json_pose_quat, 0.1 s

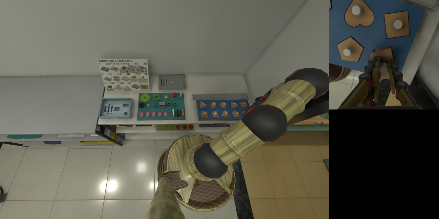R 337 -585 891, 1 0 -100, 18 -98 0, 15. Base. Camera 33 171 1867, 41 -7 -91, -17 -99 0
{"arm": {"position": [0.337, -0.585, 0.891], "rotation": [0.001, -0.996, -0.092, -0.004], "gripper": 0.015}, "base": [0.000, 0.000, 0.000]}

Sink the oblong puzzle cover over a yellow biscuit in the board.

{"arm": {"position": [0.333, -0.589, 0.881], "rotation": [-0.004, -0.996, -0.089, -0.001], "gripper": 0.009}}
